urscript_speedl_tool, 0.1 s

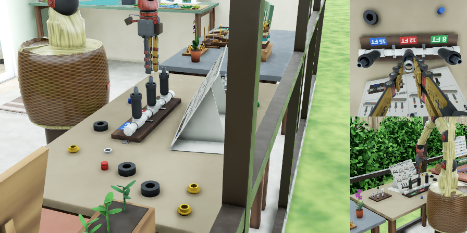R -96 425 1500, 0 100 0, 34 0 94, 24. Base. Camera 633, 0 38 92, 100 1 0

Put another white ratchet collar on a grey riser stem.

speedl(in_tool([0.005, 0.012, 0.049, 0.00, 0.00, 0.00]), a=5)
rq_move(228)
set_base([0.000, 0.000, 0.00])
